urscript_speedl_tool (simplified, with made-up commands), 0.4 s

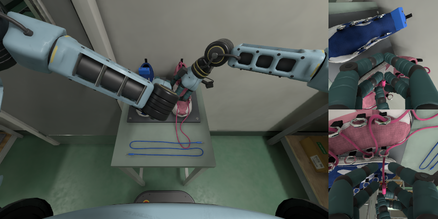R 39 420 364, -53 85 5, -2 4 -100, 14, tips 19 -15 131, 19 15 131, -19 15 131, -19 -15 131. L -23 393 362, -7 64 77, 38 -70 61, 0, tips 19 7 131, 19 -6 130, -19 -7 131, -19 9 130. Base. Head 0 55. Camera 1371, 0 83 56, 100 0 0

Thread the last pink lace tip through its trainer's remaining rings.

right: speedl(in_tool([0.000, 0.005, -0.002, 0.00, 0.00, 0.01]), a=5)
right: rq_move(245)
right: set_thumb([0.000, 0.015, 0.000])
right: set_index([0.000, -0.015, -0.001])
right: set_middle([0.000, -0.013, 0.000])
right: set_ring([0.000, 0.014, -0.001])
left: speedl(in_tool([0.000, 0.000, 0.000, 0.00, 0.00, 0.00]), a=5)
left: rq_move(255)
left: set_thumb([0.000, 0.000, 0.000])
left: set_index([0.000, 0.000, 0.000])
left: set_middle([0.000, 0.000, 0.000])
left: set_ring([0.000, 0.000, 0.000])
set_base([0.000, 0.000, 0.000])
set_head([0.00, 0.00])
